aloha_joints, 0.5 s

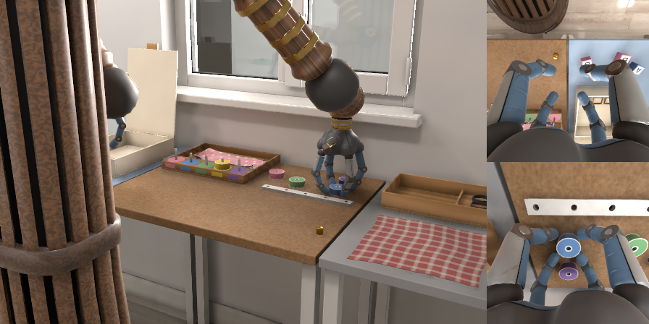R joints 52 41 -81 72 41 -83 -25, 692 -343 21, -1 0 -100, 71 70 -1, 58, tips 0 -39 179, 38 0 179, 0 38 179, -41 0 179. L joints -92 42 130 136 -31 -104 -100, 359 286 150, 0 0 -100, -71 70 0, 70, tips 0 45 179, 45 0 178, 0 -45 179, -45 0 179. Torso joints 502. Base. Camera -700 -824 560, 82 48 -30, 50 -87 0
[-1.600, 0.724, 2.270, 2.374, -0.548, -1.813, -1.743, 0.36, 0.000, 0.045, 0.179, 0.045, 0.000, 0.178, 0.000, -0.045, 0.179, -0.045, 0.000, 0.179, 0.901, 0.724, -1.408, 1.262, 0.713, -1.449, -0.436, 0.30, 0.000, -0.039, 0.179, 0.038, 0.000, 0.179, 0.000, 0.038, 0.179, -0.041, 0.000, 0.179, 0.502, 0.000, 0.000, 0.000]

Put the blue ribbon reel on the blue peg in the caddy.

[-1.600, 0.724, 2.270, 2.374, -0.548, -1.813, -1.743, 0.36, 0.000, 0.045, 0.179, 0.044, 0.000, 0.178, 0.000, -0.045, 0.178, -0.045, 0.000, 0.179, 0.900, 0.723, -1.408, 1.259, 0.712, -1.445, -0.437, 0.22, 0.000, -0.031, 0.179, 0.030, 0.000, 0.179, 0.000, 0.032, 0.179, -0.033, 0.000, 0.179, 0.502, 0.000, 0.000, 0.000]
